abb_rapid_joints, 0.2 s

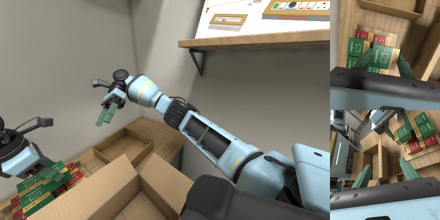R joints 117 26 -58 45 127 -114 -45, 581 -180 254, -42 71 -56, 86 13 -49, 71. L joints 137 12 -106 71 -61 70 -28, 588 -12 149, 4 -30 -95, -99 -13 0, 62. Torso joints 385. Base. Camera 183 -69 469, 59 -68 -44, -75 -66 0
T_ROB_R: MoveAbsJ [117.2,26.0,-58.4,45.2,127.1,-114.2,-44.8], vmax, fine, tool0;
T_ROB_R: g_MoveTo 71.2;
T_ROB_L: MoveAbsJ [136.9,11.5,-105.5,70.9,-60.8,69.5,-28.4], vmax, fine, tool0;
T_ROB_L: g_MoveTo 61.8;
Set_torso [384.6];
Set_base [0.0,0.0,0.0];

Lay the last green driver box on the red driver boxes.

T_ROB_R: MoveAbsJ [117.2,25.9,-58.4,45.0,127.0,-114.2,-44.9], vmax, fine, tool0;
T_ROB_L: MoveAbsJ [135.6,11.6,-106.1,71.6,-61.8,68.0,-28.2], vmax, fine, tool0;
T_ROB_L: g_MoveTo 52.0;
Set_base [-0.1,0.2,0.0];
